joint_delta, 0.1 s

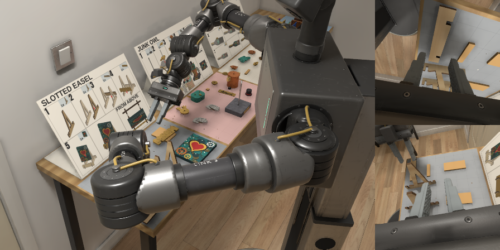R joints 87 60 -108 130 -20 -8 -101, 458 -149 1040, 30 76 -58, 93 -37 0, 24. L joints 87 24 -108 110 -56 1 58, 425 82 921, -15 -31 -94, 90 -43 0, 40. Torso joints 806. Base. Camera 276 853 1791, 6 -79 -61, -100 -9 3

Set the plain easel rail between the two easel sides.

R499500500500501500499500 L496498499498501497499500 B500500500
